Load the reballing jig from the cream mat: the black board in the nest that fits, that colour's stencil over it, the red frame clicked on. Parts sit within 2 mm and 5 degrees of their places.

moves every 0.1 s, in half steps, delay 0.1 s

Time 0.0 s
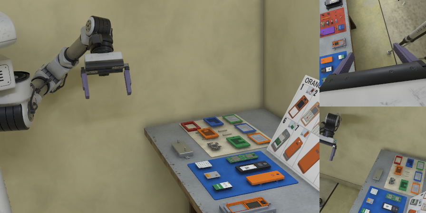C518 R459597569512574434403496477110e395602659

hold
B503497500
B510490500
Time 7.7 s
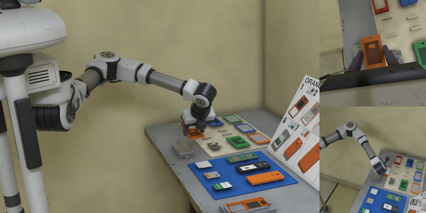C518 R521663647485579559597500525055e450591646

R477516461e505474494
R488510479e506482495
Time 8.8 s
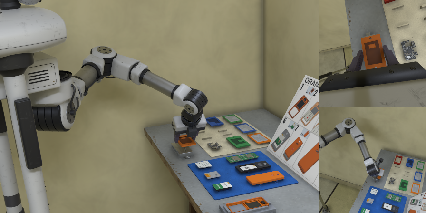C518 R513666644485580558597500525055e446587647

R487504508
R494504505
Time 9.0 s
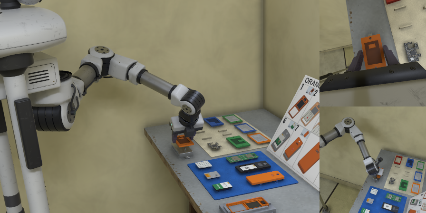C518 R512666645485580558597500525055e444587647

R499506502
R500508500
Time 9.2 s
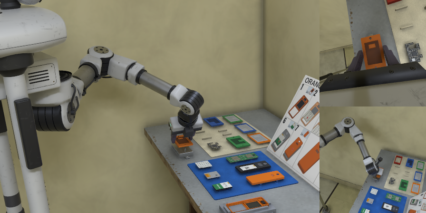C518 R512667646485580558597500525055e444588648

R500510500
R500512500
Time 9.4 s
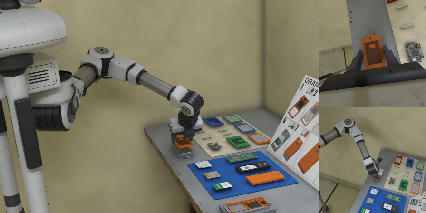C518 R512668646485580558597500525055e444588648

R500514500
R500516500
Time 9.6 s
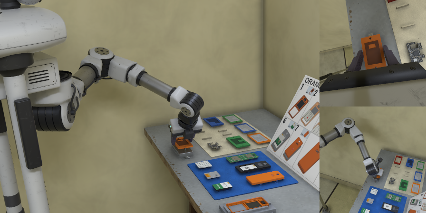C518 R511669646485580558597500525055e445589648

R501516498
R501510498
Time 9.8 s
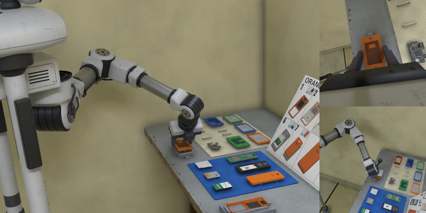C518 R511671646485580558597500525055e445590648

R501506498
hold
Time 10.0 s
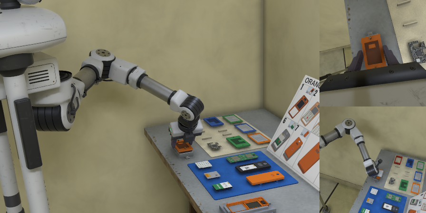C518 R511672646485580559597500525055e445590648

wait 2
R501500498500500500510
R501500498500500500508
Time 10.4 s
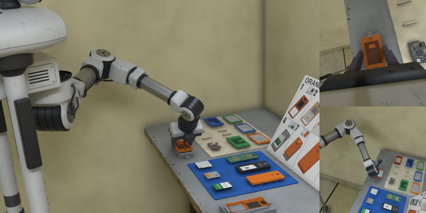C518 R511672646485580559597500525055e445590648

hold
hold
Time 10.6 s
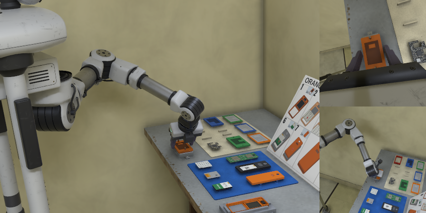C518 R512672645485580559597500525065e445590648

hold
hold
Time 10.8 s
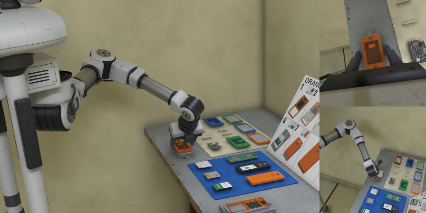C518 R512672645485580559597500525063e445590648

hold
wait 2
R500486500
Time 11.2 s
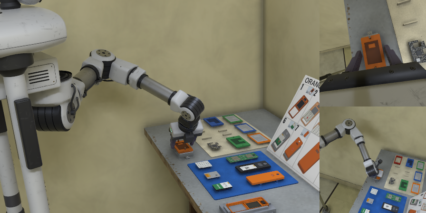C518 R512672645485580559597500525063e445590648

R504468501
R528458506
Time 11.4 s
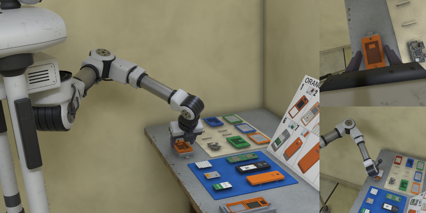C518 R512669645485580558597500525063e445589647

R558458512498498499485
R583474515
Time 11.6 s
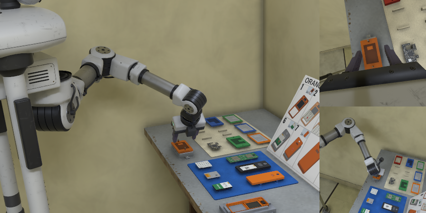C518 R518664647485580558597500526063e448587646

R596494518498498499500
R596510518
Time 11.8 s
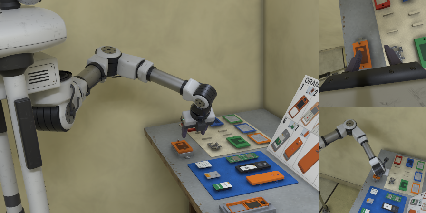C518 R528663649484580557596500527052e456589644

R586518518500498500500
R563522511
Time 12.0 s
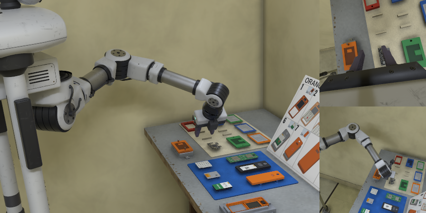C518 R537665651483581557596501528048e463592640

R540520507
R519512504
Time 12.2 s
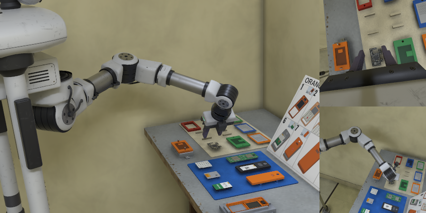C518 R542667651483581557596501528048e467594638

R506504502
hold
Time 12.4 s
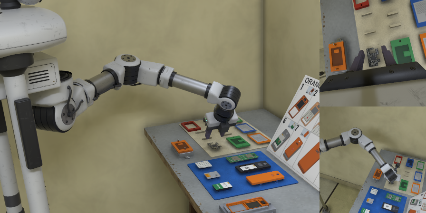C518 R543667651483580557596500528048e468594638

hold
hold
R497510500
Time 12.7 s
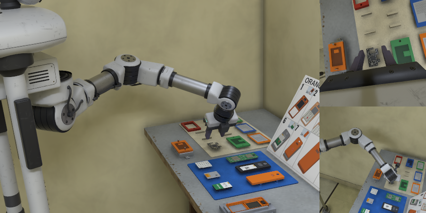C518 R543668651483580557596500528048e468594638

R494522498
R494530498
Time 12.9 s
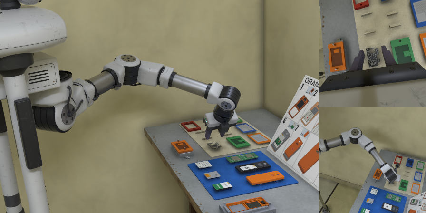C518 R542669651483580557596500528048e468595638

R496530499
R498522499
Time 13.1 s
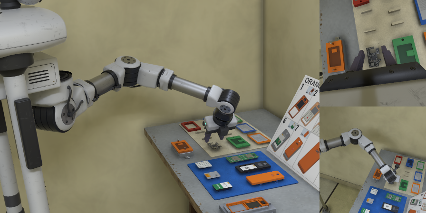C518 R542672651483580557596500528048e468597638

R498512499
R500506500
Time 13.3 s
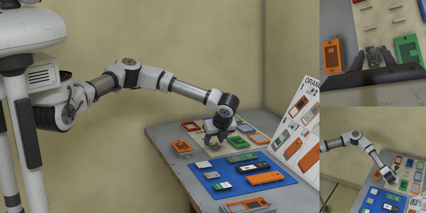C518 R542674651483580557596500528048e468598638

hold
R500500500
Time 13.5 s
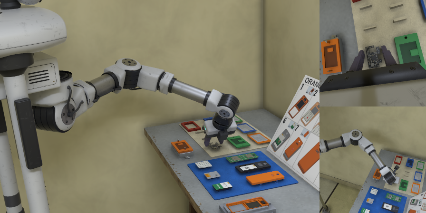C518 R542675651483580557596500528048e468598638

R500500500500500500485
hold
R500500500
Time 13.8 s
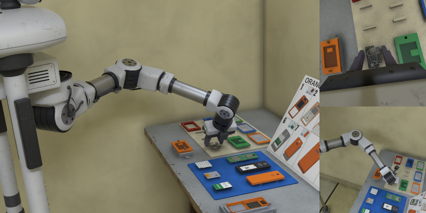C518 R542675651483580557596500528048e468598638

hold
hold
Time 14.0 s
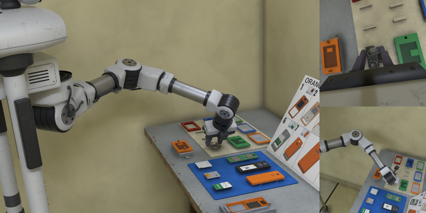C518 R542675651483580557596500528038e468598638

hold
R500500500500500500493
R500500500500500500504
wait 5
R500484500
R496466499
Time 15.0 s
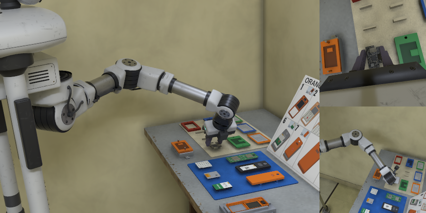C518 R542675651483580557596500528038e468597638

R480448493
R461440489
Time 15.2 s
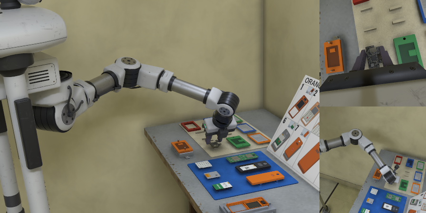C518 R541670651484580557596500528038e466594639

R434454482500502500500
R415476478
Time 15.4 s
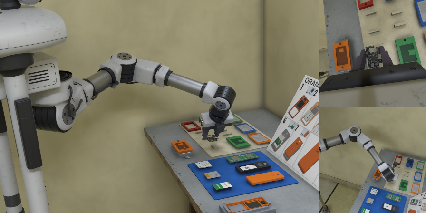C518 R536664649484580557596500527038e460590642

R412502476
R420520477499500502500
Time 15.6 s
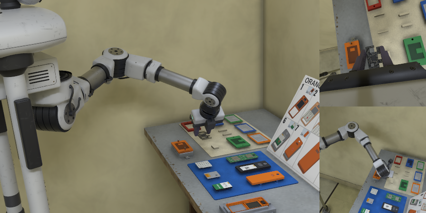C518 R526662647485580557596499526038e453587645

R440526484
R463522490
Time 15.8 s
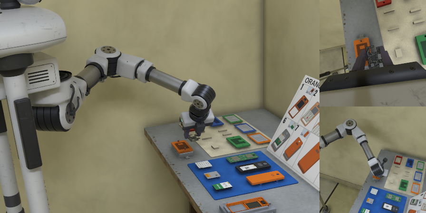C518 R518664644485581557597500526038e448588646

R482514494
hold
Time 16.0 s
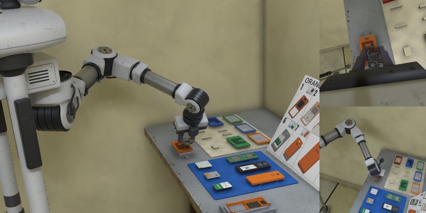C518 R515667643485581557597500526038e447588647

hold
hold
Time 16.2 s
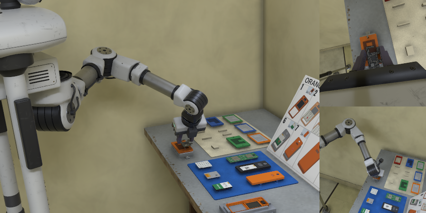C518 R515667643484581557596500526038e447588647

hold
R492500511
R485502521
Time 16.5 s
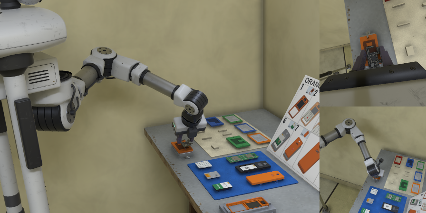C518 R514667644484581557596500526038e446588647

R481506523
R484512518
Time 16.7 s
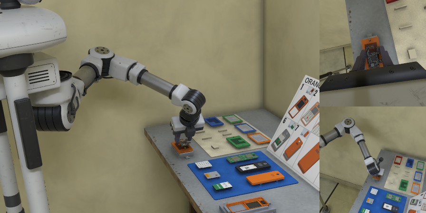C518 R512667647484581557596500526038e444588648

R491516513
R496516505
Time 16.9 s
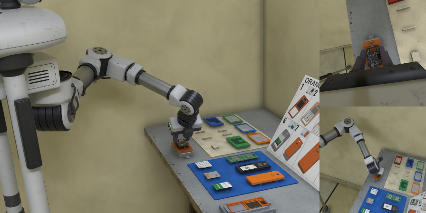C518 R511669648484581557596500526038e442589648

R499512502
R500506500
